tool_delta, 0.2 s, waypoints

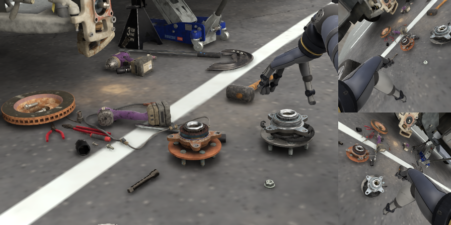R 458 462 1497, 0 100 0, -68 0 73, 96, tips 15 -12 123, 21 106 124, 4 106 125, -13 107 122, -28 104 102. L 267 457 1090, 0 100 0, 68 0 -74, 96, tips 15 12 123, 21 -106 124, 4 -106 125, -13 -107 122, -28 -104 102. Camera 853, -2 41 91, 100 5 0

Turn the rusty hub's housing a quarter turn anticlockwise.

R500500509 L500500509
